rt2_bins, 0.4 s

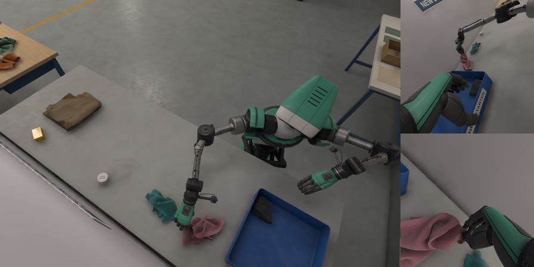R 679 -528 110, 12 -3 -99, 96 -26 12, 0, tips 16 41 123, 21 57 126, 4 55 124, -13 51 122, -27 53 109. L 462 33 223, 6 -17 -98, -35 92 -18, 68, tips 15 -5 124, 21 -88 125, 4 -88 125, -13 -88 121, -27 -89 109. Base. Camera 877 -496 1161, -57 -1 -82, -9 99 5

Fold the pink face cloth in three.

0 102 141 162 126 117 131 255 128 128 128 128 127 128 129 127 128 128 128 128 128 128 128 128 128 128 128 128 128 76 128 128 128 128 128 128 128 128 128 128 128 128 128 128 128 128 128 128
